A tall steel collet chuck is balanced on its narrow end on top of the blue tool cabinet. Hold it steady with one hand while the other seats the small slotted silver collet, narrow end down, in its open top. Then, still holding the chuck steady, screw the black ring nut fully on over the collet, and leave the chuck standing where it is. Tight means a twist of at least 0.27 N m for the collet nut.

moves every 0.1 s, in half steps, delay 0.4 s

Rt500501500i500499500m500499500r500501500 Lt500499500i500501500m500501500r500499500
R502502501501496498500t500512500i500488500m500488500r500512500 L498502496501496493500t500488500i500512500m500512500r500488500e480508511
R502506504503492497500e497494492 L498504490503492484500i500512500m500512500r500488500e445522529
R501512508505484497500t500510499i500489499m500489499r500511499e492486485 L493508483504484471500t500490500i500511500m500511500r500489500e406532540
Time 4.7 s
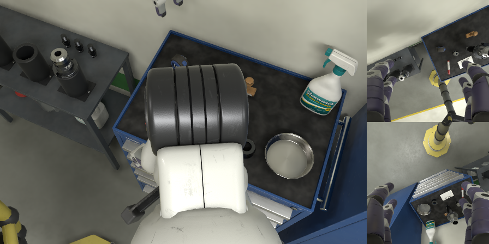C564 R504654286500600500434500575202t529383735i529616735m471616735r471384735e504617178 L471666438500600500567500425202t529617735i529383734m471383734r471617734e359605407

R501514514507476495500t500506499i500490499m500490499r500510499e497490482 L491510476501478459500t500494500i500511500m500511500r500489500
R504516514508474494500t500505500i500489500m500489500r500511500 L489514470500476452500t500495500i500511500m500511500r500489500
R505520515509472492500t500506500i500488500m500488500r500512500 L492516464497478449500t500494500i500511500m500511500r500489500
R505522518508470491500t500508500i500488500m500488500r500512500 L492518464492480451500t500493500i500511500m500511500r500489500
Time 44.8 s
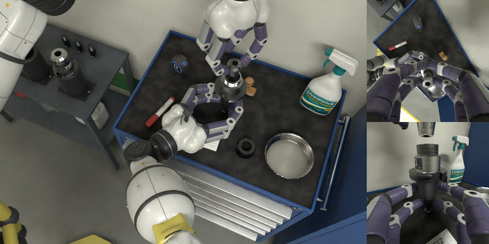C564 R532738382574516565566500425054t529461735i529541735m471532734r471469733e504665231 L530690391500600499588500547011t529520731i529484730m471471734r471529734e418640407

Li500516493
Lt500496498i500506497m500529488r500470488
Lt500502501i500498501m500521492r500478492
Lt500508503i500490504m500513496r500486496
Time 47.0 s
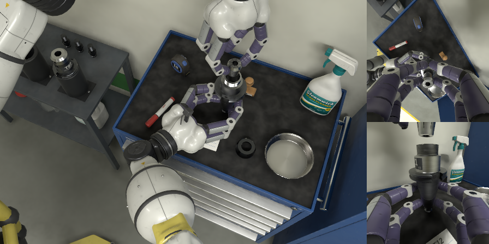C564 R532738382574516565566500425054t529461735i529541735m471532734r471469733e504665231 L530690391500600499588500547000t529513728i529492726m471472734r471529734e418640407

L500520503t500514505i500480507m500501500r500498500
L500528503t500504501i500494502m500512496r500488496
L499530502t500490497i500513495m500525491r500476491
L500526500t500482493i500525489m500533486r500468486
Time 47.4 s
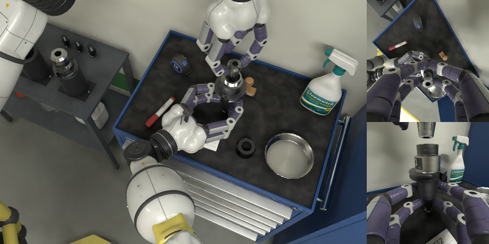C564 R532738382574516565566500425054t529461735i529541735m471532734r471469733e504665231 L531692391500600499588500547006t529518730i529487728m471472734r471529734e418641407

L500516500i500520492r500468487
L500508500i500510496m500531487r500469487
Lt500501500i500501500m500523491r500476491
Lt500513504i500485505m500507497r500492497
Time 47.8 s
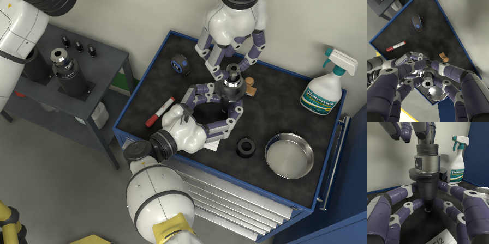C564 R532738382574516565566500425054t529461735i529541735m471532734r471469733e504665231 L531698391500600499588500547000t529514729i529490726m471472734r471529734e418644409

Lt500522506i500473508m500494500r500505500
Lt500520505i500473508m500492501r500507501
Lm500491501r500507501
Li500494501m500495501
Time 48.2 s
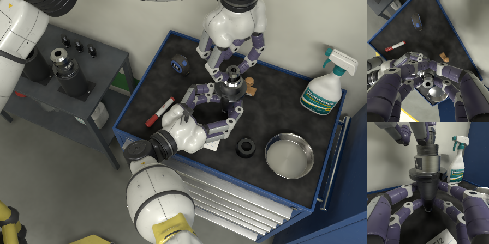C564 R532738382574516565566500425054t529461735i529541735m471532734r471469733e504665231 L531699391500600498588500547001t529517729i529490727m471472734r471529734e417644410

Lt500500501i500499500m500499500r500501500
hold
Lm500501500
hold
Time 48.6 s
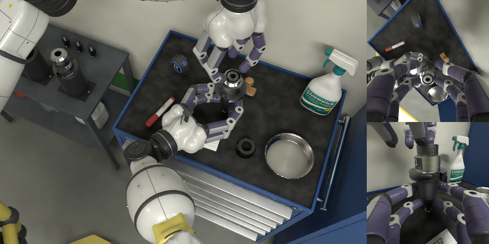C564 R533738382574516565566500425054t529461735i529541735m471532734r471469733e504665231 L531699391501600498588500547047t529536734i529464734m471463734r471536735e417644410

hold
Rt500517495i500476492m500489496r500512496 L500490500t500504499i500496500m500496500r500504500
Rt500525491i500463486m500476491r500524491 L500476497
Rt500530489i500457483m500470488r500530488 L505454486500494500500t500503500r500503500
Rt500530489i500457483r500530488 L512442471503486500500
Rm500470489 L526454443504478501500e533464447
L537478418505470504500e547470434
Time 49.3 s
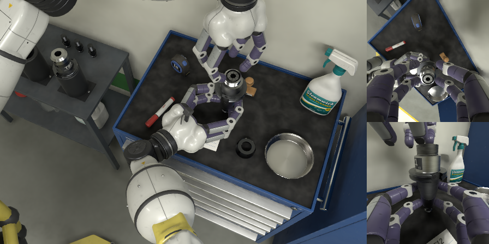C564 R533738382574516565566500425053t529461735i529540734m471531733r471470733e504665231 L531697391501600498588500547052t529539734i529461734m471461734r471539734e418644409

L545498406505468504500
L546506402504468501500
L544510403504468501500
L543512405503468503500
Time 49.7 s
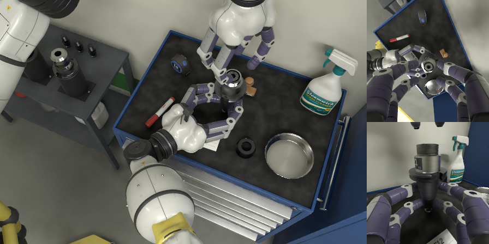C564 R533738382574516565566500425053t529462735i529540734m471531733r471471732e504665231 L535687380500600499579501561054t529540735i529460734m471460734r471540735e424637399

L542528409502468501500
L537550418502470501500
L525574444502472501500
L512592468500476500500
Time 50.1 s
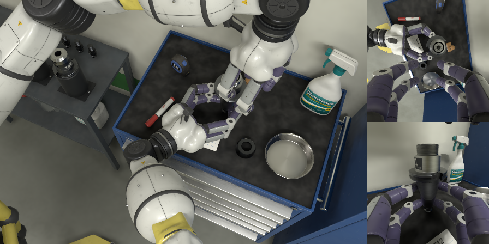C564 R533738382574516565566500425053t530462735i529540734m471531733r471471732e504665232 L545689359497600502561501579054t529539735i529460734m471460734r471540735e437636383

L501602490498486499500e498530533
L495602506
L494596510
L491590511
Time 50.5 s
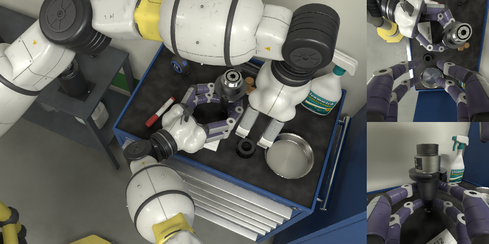C564 R533738382574516565566500425053t529462735i529540734m471531733r471471732e504665231 L551704345494600503542500591054t529539735i529460734m471460734r471540735e444641376

L492572509
L495554506
L497536503
L497522503
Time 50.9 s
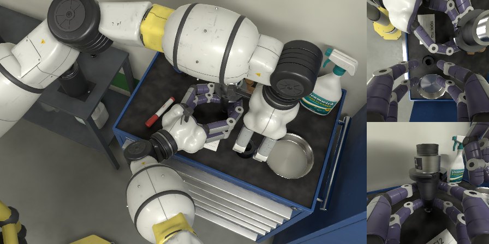C564 R533738382574516565566500425053t530462735i529540734m471531733r471471732e504665231 L549727347494600503540500591054t529539735i529460734m471460734r471540735e443648383

hold
hold
hold
hold
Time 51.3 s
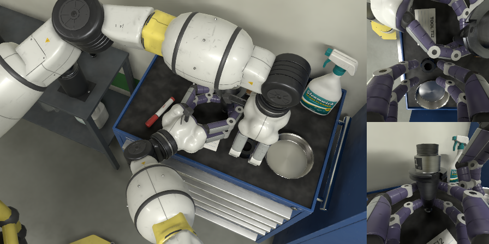C564 R533738382574516565566500425053t529462735i529540734m471531733r471471732e504665231 L549734348495600502541500591054t529539735i529460734m471460734r471540735e443652387

L500512500
L500526500
L497542500
L497550500
L499548502
